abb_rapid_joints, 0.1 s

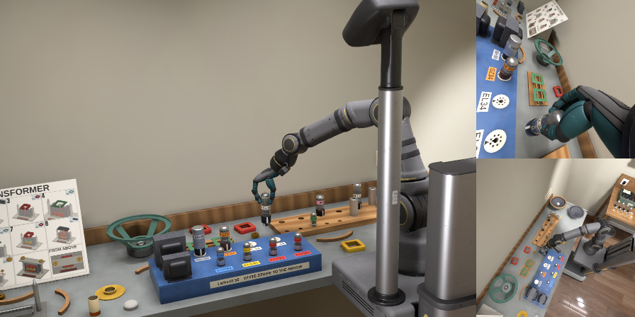R joints -7 13 27 107 4 25 -16, 446 279 172, 0 -1 -100, 71 70 -1, 22, tips 13 19 104, 17 53 105, 3 55 105. Torso joints 530. Base. Camera -1118 843 793, 92 -29 -28, -31 -95 -5
MoveAbsJ [-6.7,12.9,27.5,107.2,3.5,25.3,-15.8], vmax, fine, tool0;
g_MoveTo 22.3;
Set_thumb [12.9,19.4,104.4];
Set_index [17.3,53.4,105.3];
Set_middle [3.1,55.3,105.5];
Set_torso [530.1];
Set_base [0.0,0.0,0.0];

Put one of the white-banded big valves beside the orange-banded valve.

MoveAbsJ [-13.7,12.5,28.8,107.2,-0.2,25.1,-10.0], vmax, fine, tool0;
g_MoveTo 7.6;
Set_thumb [13.7,28.8,102.5];
Set_index [17.0,47.6,103.6];
Set_middle [3.3,51.7,104.4];
Set_base [-0.1,0.0,0.0];
